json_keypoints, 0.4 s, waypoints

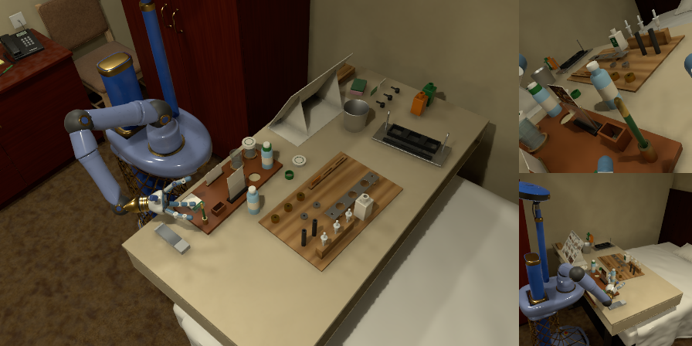R 410 -177 1029, 70 72 -3, 36 -39 -85, 142, tips 0 -81 147, 71 41 147, -70 41 147. Base. Camera 1343 -759 2332, -47 48 -74, 75 66 -5
{"arm": {"points": [326.7, -263.1, 1032.9, 381.3, -145.6, 1097.7, 439.4, -208.7, 960.1], "thumb": [0.0, -81.3, 146.8], "index": [71.0, 40.7, 146.8], "middle": [-70.4, 40.6, 146.7]}, "base": [0.0, 0.0, 0.000]}

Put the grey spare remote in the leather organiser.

{"arm": {"points": [325.6, -264.8, 1035.0, 378.9, -144.2, 1094.8, 439.8, -214.2, 961.8], "thumb": [0.0, -80.6, 146.3], "index": [70.4, 40.4, 146.9], "middle": [-69.7, 40.3, 146.5]}, "base": [-0.1, -0.2, 0.000]}
